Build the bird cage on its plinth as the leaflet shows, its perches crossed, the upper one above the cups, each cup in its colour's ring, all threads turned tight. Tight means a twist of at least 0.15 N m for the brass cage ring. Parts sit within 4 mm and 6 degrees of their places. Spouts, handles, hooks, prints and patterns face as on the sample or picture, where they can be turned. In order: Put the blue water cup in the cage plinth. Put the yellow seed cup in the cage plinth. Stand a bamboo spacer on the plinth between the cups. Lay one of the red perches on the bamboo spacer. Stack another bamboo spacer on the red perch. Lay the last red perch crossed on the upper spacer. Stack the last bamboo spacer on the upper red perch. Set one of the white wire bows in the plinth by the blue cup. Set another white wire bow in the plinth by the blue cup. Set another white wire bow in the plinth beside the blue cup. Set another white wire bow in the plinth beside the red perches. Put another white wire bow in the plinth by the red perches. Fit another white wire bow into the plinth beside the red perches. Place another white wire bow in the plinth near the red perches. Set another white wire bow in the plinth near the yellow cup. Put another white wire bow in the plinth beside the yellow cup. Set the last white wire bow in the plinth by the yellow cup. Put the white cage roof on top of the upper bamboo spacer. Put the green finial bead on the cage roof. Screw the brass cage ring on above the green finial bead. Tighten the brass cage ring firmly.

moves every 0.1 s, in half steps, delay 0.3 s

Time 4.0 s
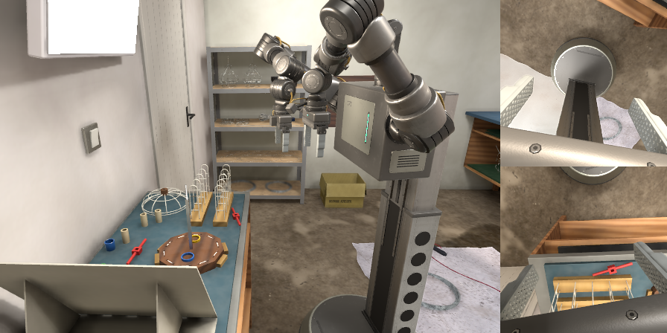C520 R531588547500600500514500401110e522498604 L552576493500600500485500599110e555481434

hold
B500500502
B500500506
B500500513
B500500520
B500500526
R501500497 L501500497 B500500532
B500500538
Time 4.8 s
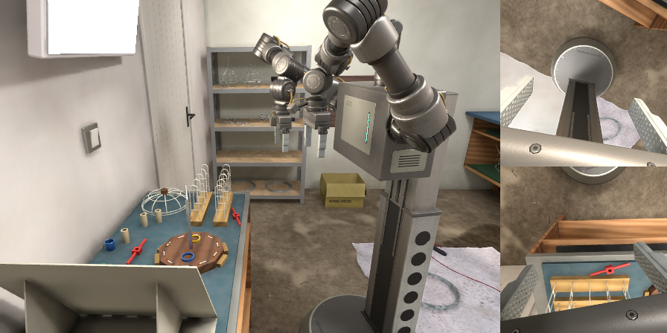C520 R531588544500600500518500402110e519498601 L552576491500600500482500598110e558481432

B500500543
B500500550
B500500555
R501500497 B500500560
B500500564
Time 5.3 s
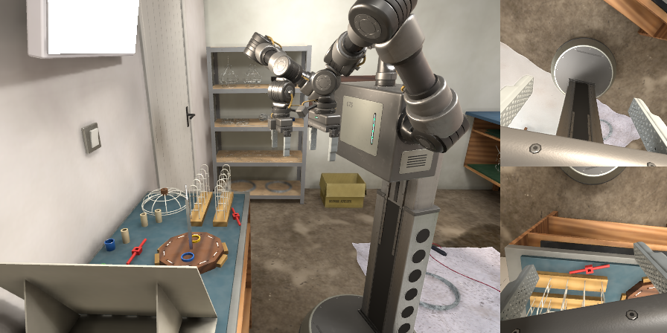C520 R529588530500600500531500405110e509498585 L558576481500600500468500595110e572481423

L502500499 B500500569
B499500573
R502498499 B499500576
B499500580
B500500582
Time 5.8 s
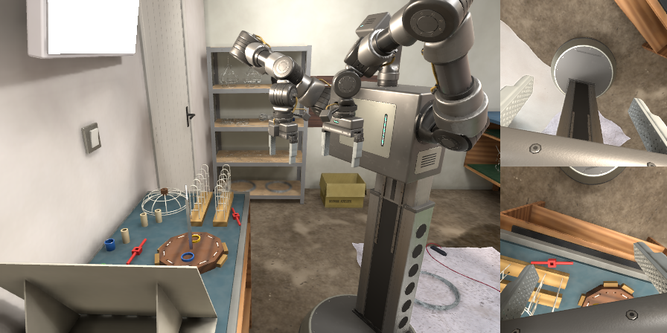C520 R529589507500600500553500415110e497498556 L569576466500600500447500585110e596481414

B501500585
B501500586
B500500587
B500500589
B500500590
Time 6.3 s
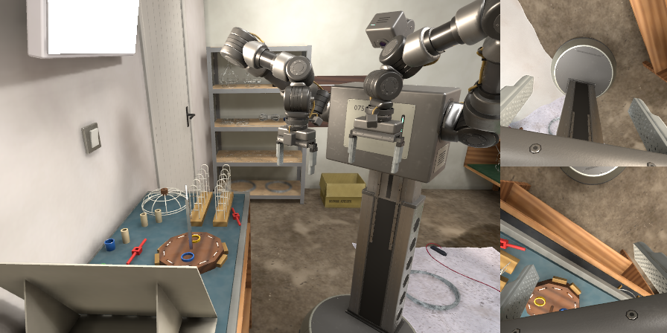C520 R539588479500600500576500435110e494498516 L589576452500600500424500565110e630481410

B500500589
B500500589
L500500500 B499500590
B499500589
B499500587
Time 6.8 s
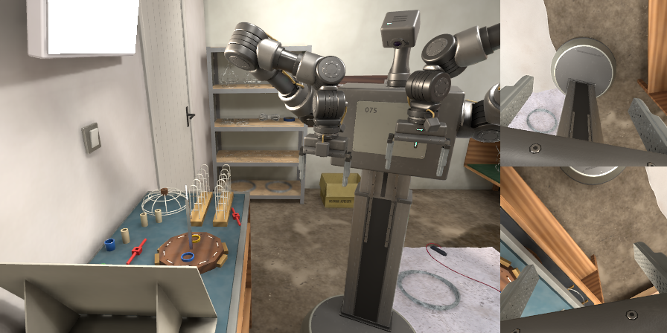C520 R557588454500600500592500462110e502498475 L613576444500600500408500538110e665481417

B500500584
B500500580
B501500577
L497500499 B501500573
B501500568
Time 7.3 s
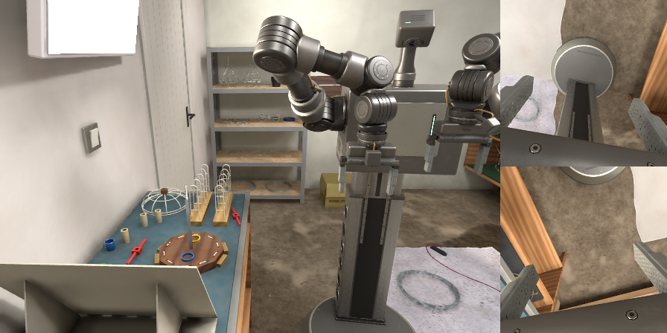C520 R581588437500600500600500491110e522498440 L637576445500600500400500508110e696481434

B500500563
B500500559
B500500554
B500500548
B500500542
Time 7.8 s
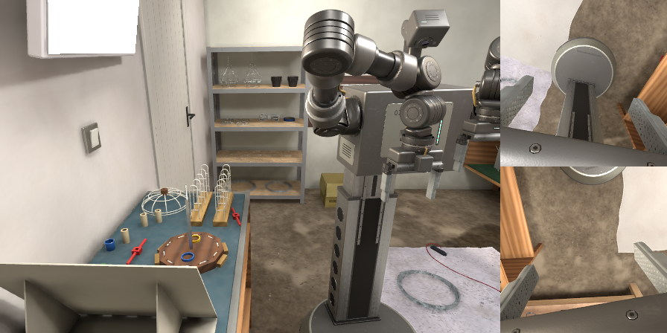C520 R603588428500600500599500516110e545498418 L656576449500600500401500484110e715481454

L497500499 B500500537
R498500501 B500500530
B500500524
B500500518
R497500499 B500500512
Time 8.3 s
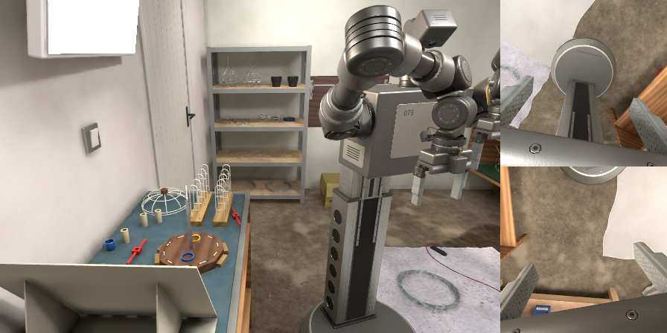C520 R617588426500600500595500530110e562498407 L666576455500600500405500470110e724481468

hold
B501500498
B504500491
B507500484
B510500476
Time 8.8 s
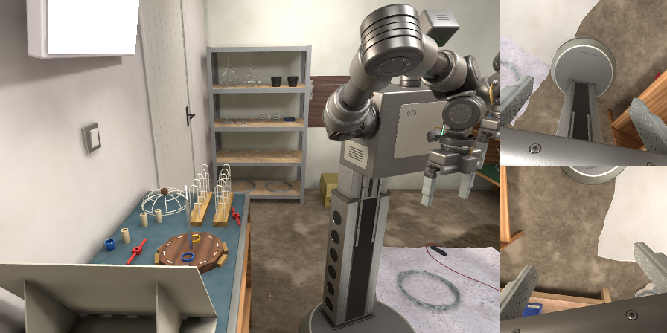C520 R620588426500600500594500534110e566498405 L668576456500600500406500466110e726481471

L498500497 B513500470
L498500497 B516500464
B518500458
R497500499 B520499453
R498500501 B522499447
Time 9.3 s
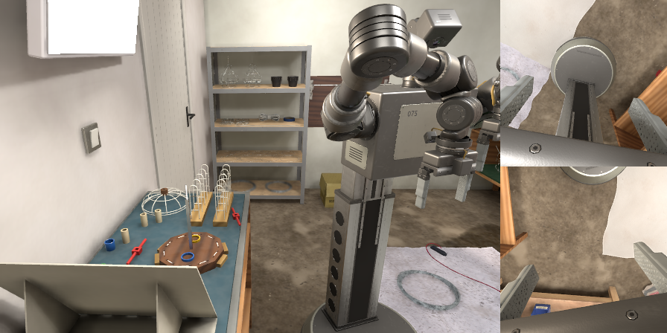C520 R614588421500600500597500526110e557498405 L664576448500600500403500474110e722481458

B525499443
L497500499 B527499438
B529498432
B531498427
B533498424
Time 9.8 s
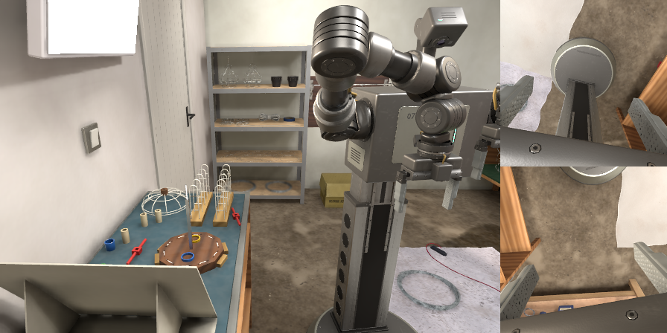C520 R598588414500600500600500507110e539498408 L652576430500600500400500493110e711481429

B535497421
R498500501 B535497417
B537497416
B538497414
B539497413
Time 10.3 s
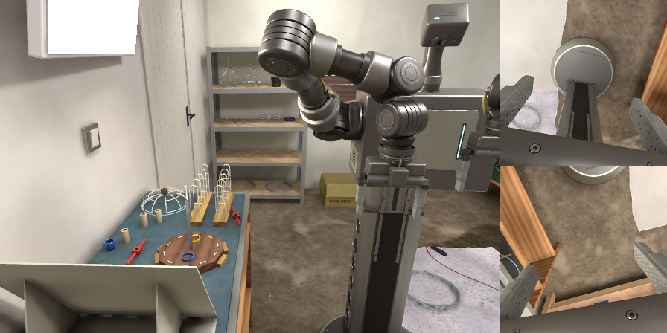C520 R572588409500600500598500479110e515498420 L629576409500600500402500521110e686481392

B539496411
B539496411
B539496412
B539496414
B539496413
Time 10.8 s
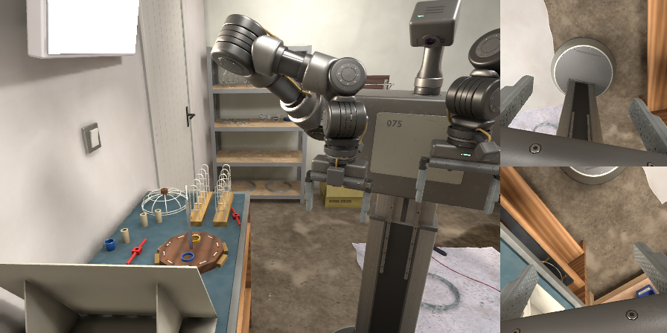C520 R543588412500600500586500449110e492498440 L597576394500600500414500551110e645481360

B538497416
R498500501 B537497419
B536497418
B534497421
B533497425
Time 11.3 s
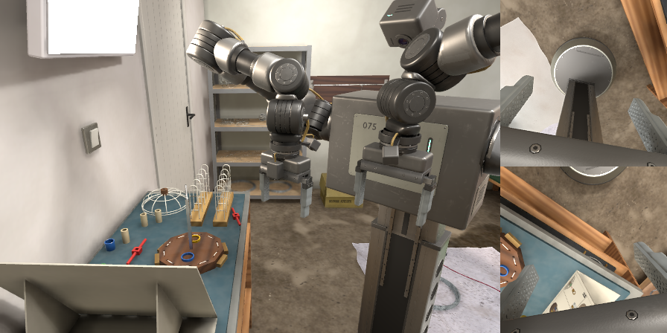C520 R516588423500600500566500425110e476498466 L562576389500600500434500575110e597481342

B531497430
B530497434
B528498440
B526498444
B522498449
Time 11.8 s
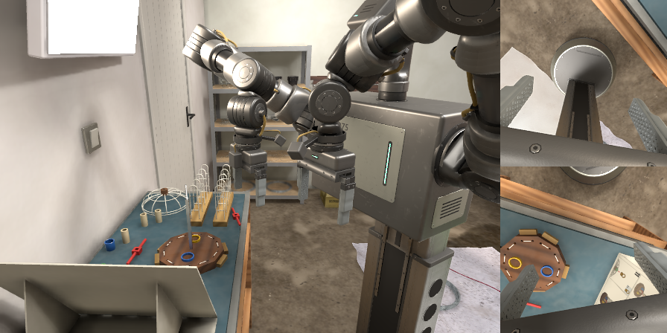C520 R497588440500600500543500410110e470498492 L532576395500600500456500590110e553481339

B521498451
B518498459
R502500499 B515498465
B512498471
B510499477
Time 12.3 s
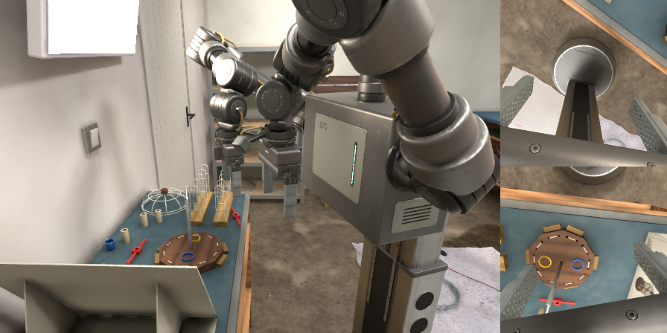C520 R486588453500600500526500403110e470498509 L513576403500600500474500596110e523481344

R502498499 L503498498 B507499484
R501498497 B504499490
hold
hold
L502500499
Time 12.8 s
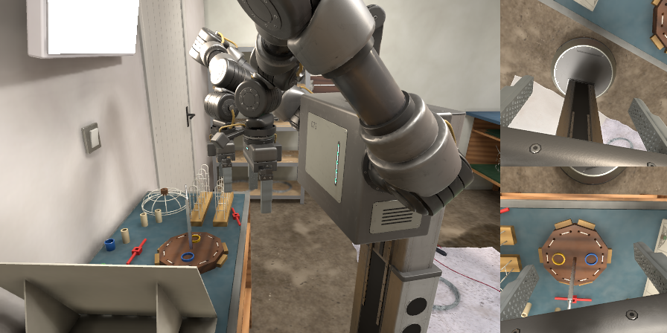C520 R483588459500600500519500402110e470498516 L505576407500600500481500598110e512481348

hold
hold
hold
hold
hold
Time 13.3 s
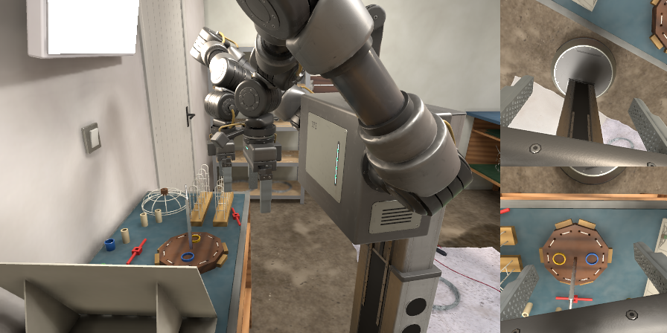C520 R483588459500600500519500402110e471498516 L506576407500600500481500598110e512481348

R486496504501508497460 B500500500
R466494509500518496460
R447496513500530493460
R436498517500536493460
R431500518500540493466
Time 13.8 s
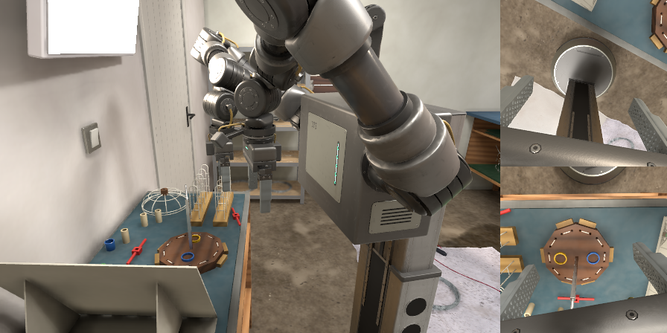C520 R480588459501600500514500401093e471498518 L506576407500600500481500598110e512481348

R433502517499542491500e497516523
R435508516499542491500e502504515
R434512519498540492500e501504513
R435518520498540492500e497514514
R435522520498542492500
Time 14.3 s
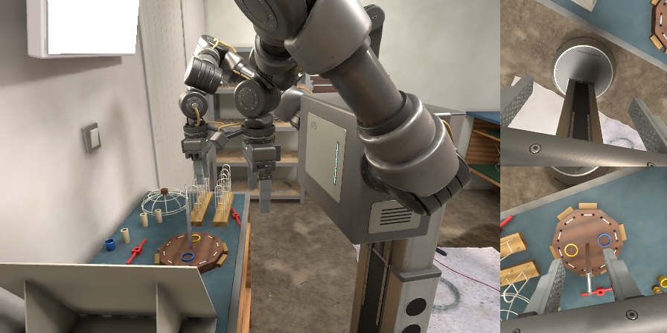C520 R464588463509600498480500402045e470502524 L506576407500600500481500598110e512481348

R438528521496542493500
R438530521496540493500
R442534521494540494500
R442536521494540494500
R444538520494542494500
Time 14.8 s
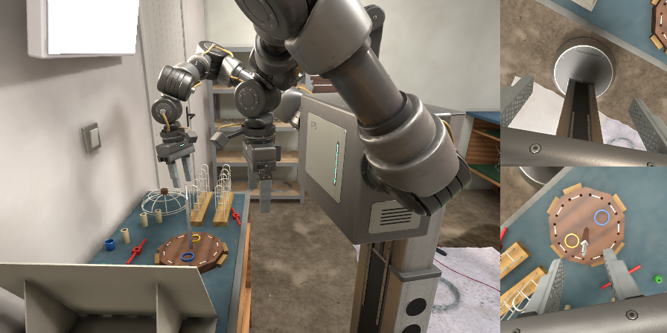C520 R448594468514599491448500415045e468509528 L505576407500600500481500598110e512481348

R443538518494542494500
R442540516492540495500
R441540514492540495500
R443540513492540495500
R441540510493542497500
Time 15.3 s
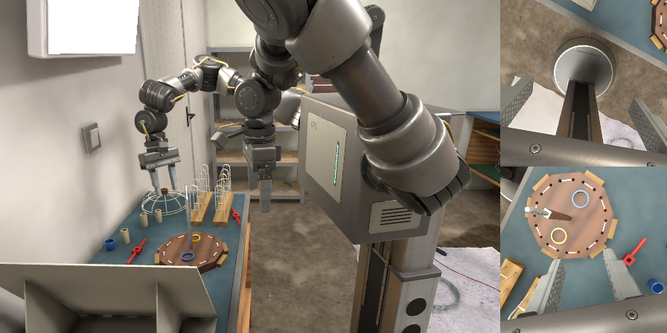C520 R434603473515597481422500438045e464519531 L506576407500600500481500598110e512481348

R440540508492542498500
R437538508492542498500
R436536506490540499500
R435536504490540499500
R435536504491540501500
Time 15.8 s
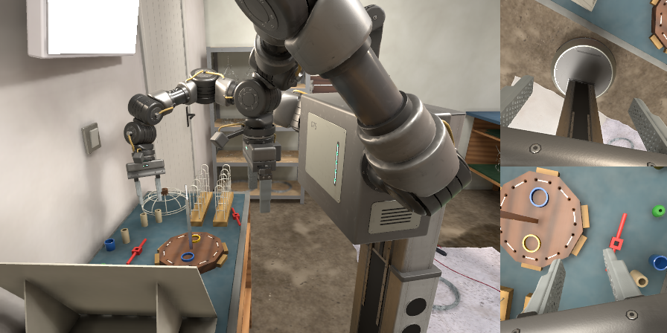C520 R419613475510595470405500469045e462530532 L506576407500600500481500598110e512481348

R434536502491542501500
R434536500491542501500
R434538500491542501500
R435540497492540502500
R436542499490540503500
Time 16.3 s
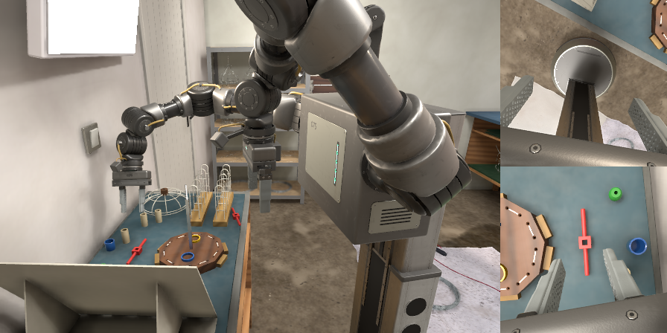C520 R403622476499592461400500503045e459541530 L506576407500600500481500598110e512481348

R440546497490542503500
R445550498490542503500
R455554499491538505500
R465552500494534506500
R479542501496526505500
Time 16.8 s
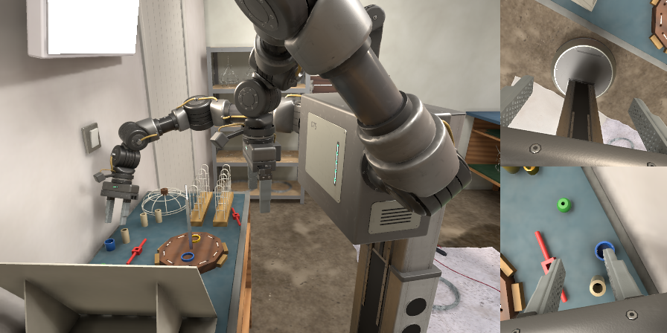C520 R388633476484589457407501537045e457553526 L506576407500600500481500598110e512481348

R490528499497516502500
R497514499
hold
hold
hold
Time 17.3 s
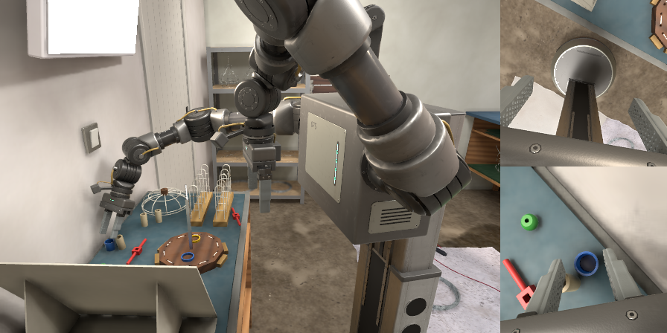C520 R383642476473586457416500554045e458561526 L506576407500600500481500598110e512481348

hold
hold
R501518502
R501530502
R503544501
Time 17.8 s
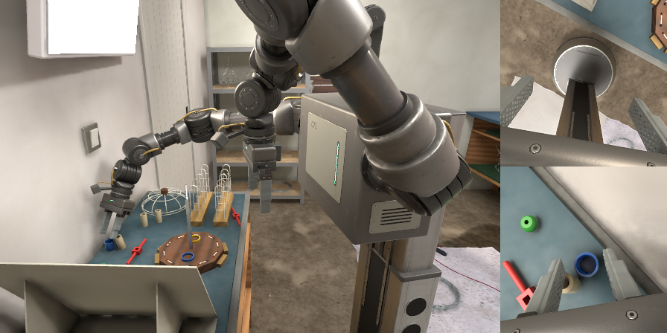C520 R383642475473586457416501554045e458561526 L506576407500600500481500598110e512481348

R503552501
R499530498501500502500
R500516500
hold
R502500499
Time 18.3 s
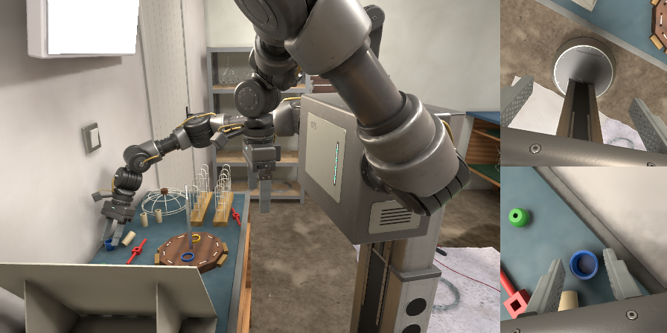C520 R383650476473587458416500554045e458566523 L505576407500600500481500598110e512481348

hold
hold
hold
hold
hold
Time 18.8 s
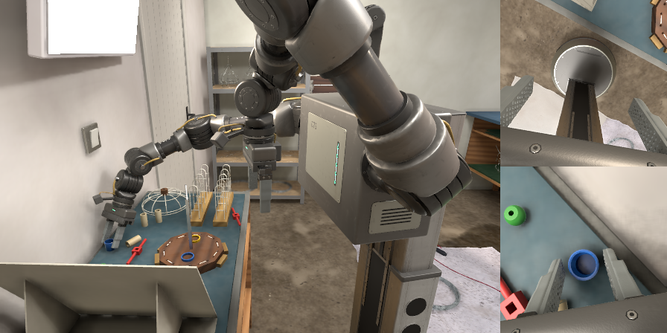C520 R383651475473587458416500554045e458566523 L505576407500600500481500598110e512481348

R500498500500500500460
R500500500500500500460
R500500500500500500460
hold
hold
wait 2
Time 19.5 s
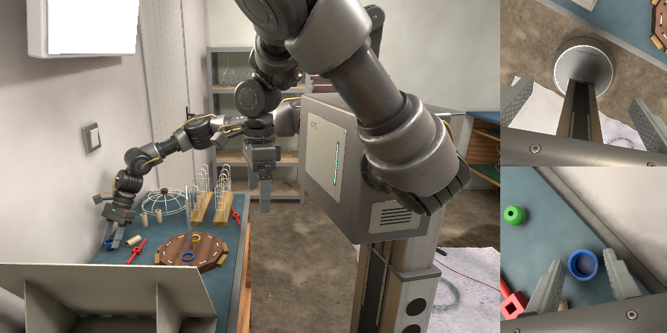C520 R383650475473587458416500554045e458566523 L506576407500600500481500598110e512481348

R500500500500500500460
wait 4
R503478498500504500500
R510458494500508500500
R523434484500518500500
R543428470500528500500
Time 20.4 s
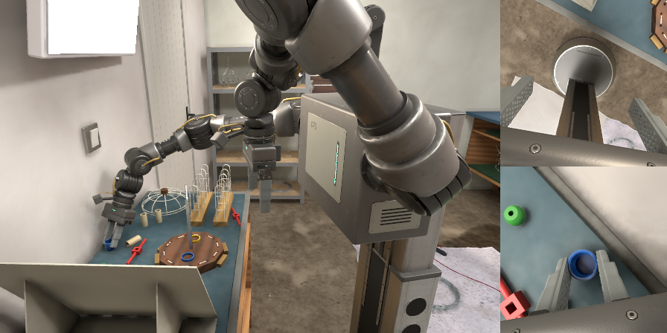C520 R383650475473587458416500554030e458566524 L506576407500600500481500598110e512481348

R558428456500534500500
R572438445500538500500
R579448437499538498500
R581456433499540498500
R583464432499540498500
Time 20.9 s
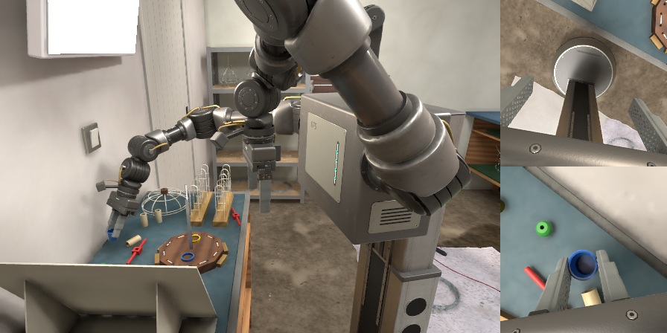C520 R392635469464586465429499570030e460558535 L506576407500600500481500598110e512481348

R587470431502540499500
R590474432502540499500
R593478433502540499500e473450393
R598486439501540497500e477420376
R601494451501540497500e487406366
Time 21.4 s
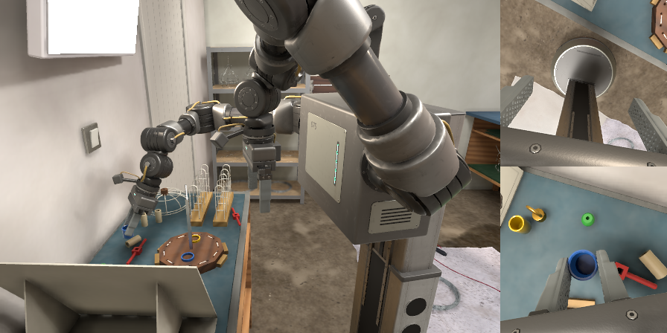C520 R412625453455586478456500590030e457553525 L506576407500600500481500598110e512481348

R605508477502540499500e499414366
R603522501502538499500e509428371
R592542529502534499500e514446391
R578556549502528496500e514466415
R555566556503518498500e506504448
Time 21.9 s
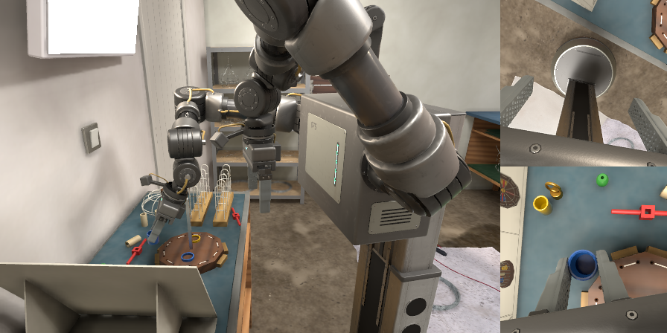C520 R436623442449586493488501599030e455535495 L506576407500600500481500598110e512481348

R535562547502508499500e497534479
R519550531e493538500
R509532515e496528500
R503516505e498512501
hold
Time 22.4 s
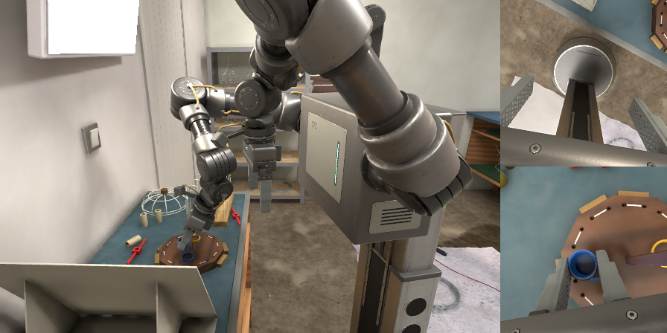C520 R451636452450586502504500600030e456536483 L506576407500600500481500598110e512481348

hold
hold
hold
R500502500
R499504498
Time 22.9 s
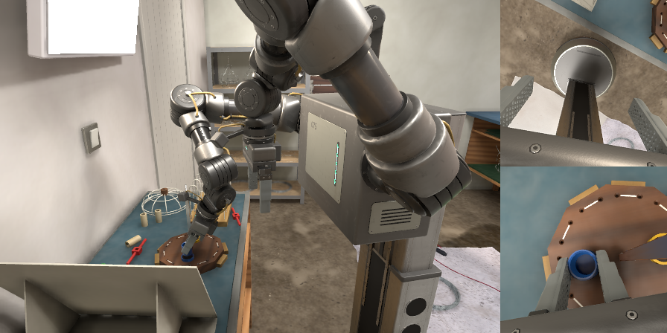C520 R452639454450586502504500600030e456537483 L506576407500600500481500598110e512481348

R501506497
R501508497
R500510500
R500510500
R500510500
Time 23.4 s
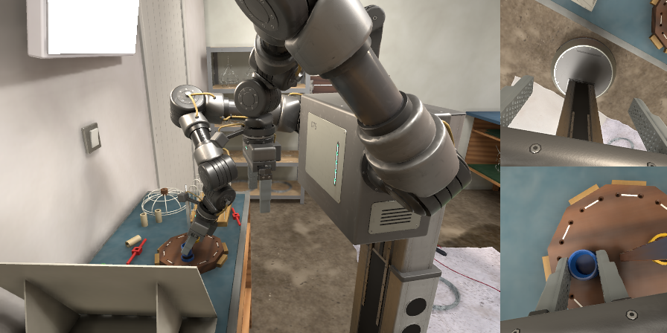C520 R452640453450586502504500600030e456539483 L506576407500600500481500598110e512481348

R500510500
R500508500
R501506502
hold
hold
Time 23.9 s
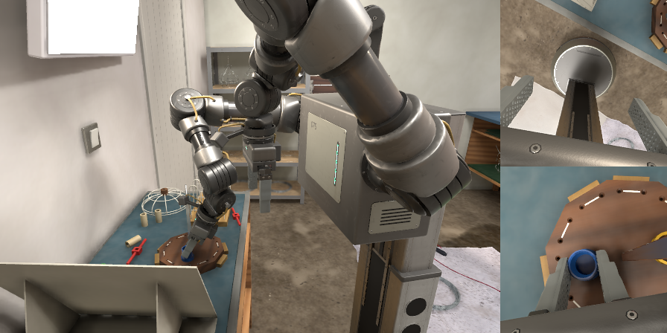C520 R452643453450586502504500600030e455541483 L506576407500600500481500598110e512481348

R500500500
hold
hold
R502500499500500500515
hold
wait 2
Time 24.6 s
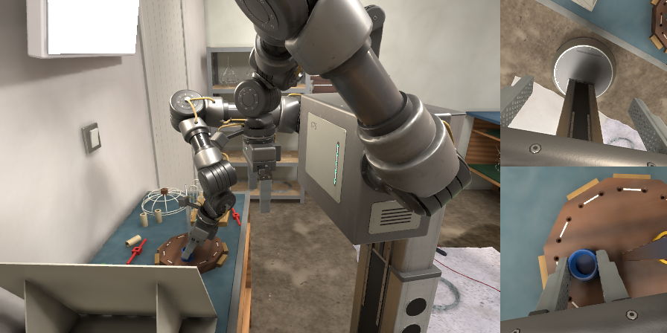C520 R452644453450586502504500600030e455541483 L506576407500600500481500598110e512481348

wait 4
R500496500 L500496500
R500486500e499484503 L500486500e498486501
R500470500e499470503 L500472500e498470501
R500456500e499456503 L500456500e500456500
R501446502e499446503 L503446501e505450497
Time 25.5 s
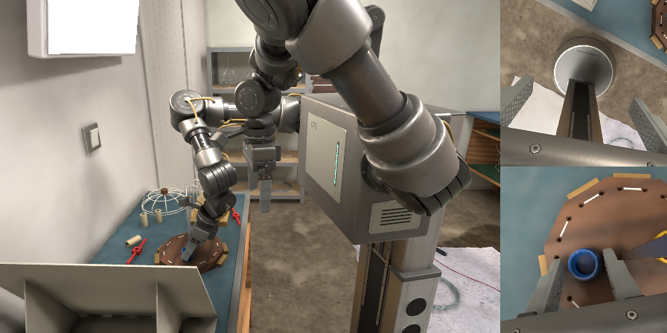C520 R452643453450586502504500600045e455541483 L505576407500600500481500598110e512481348

R501444502e501444502 L501444502e505450497
R500450500e501450502 L500450500e502454499
R500456500e500456500 L500456500e500456500
R499458498e500456500 L500458500e500456500
R500458500e500456500 L500458500e500456500
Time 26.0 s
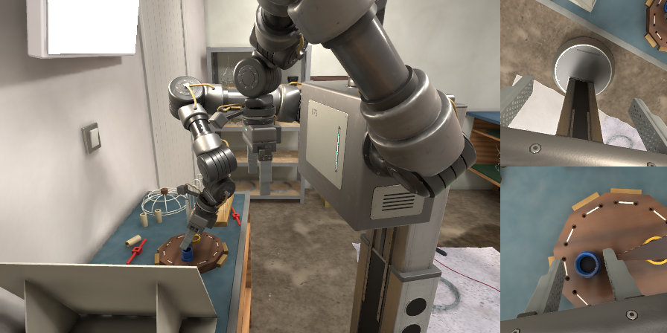C520 R452631453450586502504500600045e455528483 L506564407500600500481500598110e513469347

R500456500e501454502 L502454499e500456500
R500454500e499456503 L502454499e500454500
R500454500e499454503 L500454500e500454500
R500456500e500456500 L500456500e498454501
R500464500e499462498 L500464500e493458504
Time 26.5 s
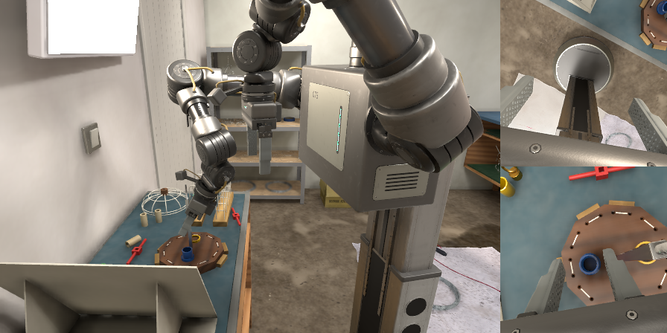C520 R452621453450586502504500600045e455517483 L506553407500600500481500598110e513458347

R502478499e499476498 L500480500e490472503
L500492500
hold
hold
R500498500
